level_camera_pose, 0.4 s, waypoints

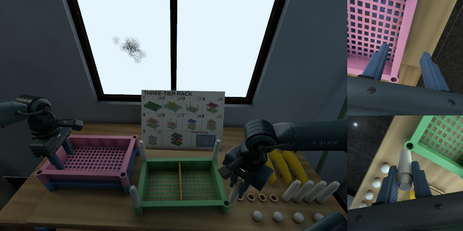R 193 471 274, 0 100 0, -68 0 74, 22. L -365 451 362, 0 100 0, -2 0 -100, 50. Base. Head -22 37. Camera 666, 0 60 80, 100 0 0
R548618319500600500432500574022 L409613341500600500498500400050 B500500500 E500500

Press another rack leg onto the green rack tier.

R547619319500600500432500574000
